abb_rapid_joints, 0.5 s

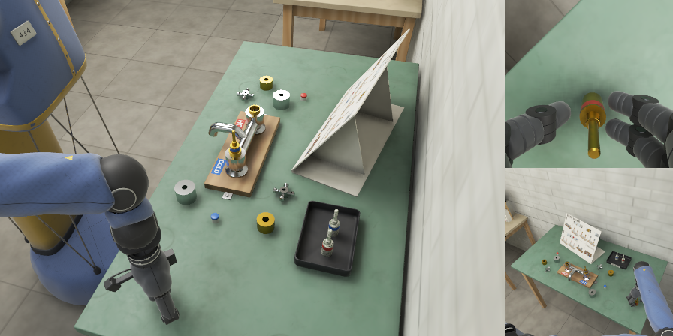R joints 123 67 -134 103 -73 8 -7, 678 -589 39, 1 0 -100, -64 77 -1, 36, tips 0 -30 176, 15 28 178, -15 29 178. Torso joints 649. Base. Camera 977 -978 894, -16 68 -72, 98 20 -3
MoveAbsJ [122.6,67.0,-134.5,102.7,-73.4,8.0,-7.3], vmax, fine, tool0;
g_MoveTo 35.6;
Set_thumb [0.0,-29.7,176.0];
Set_index [15.2,28.2,178.0];
Set_middle [-15.2,28.5,177.6];
Set_torso [649.3];
Set_base [0.0,0.0,0.0];

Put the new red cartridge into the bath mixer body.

MoveAbsJ [122.6,67.1,-134.5,102.8,-73.5,7.9,-7.3], vmax, fine, tool0;
g_MoveTo 7.0;
Set_thumb [0.0,-11.3,173.2];
Set_index [15.2,11.6,175.2];
Set_middle [-15.2,12.5,175.8];
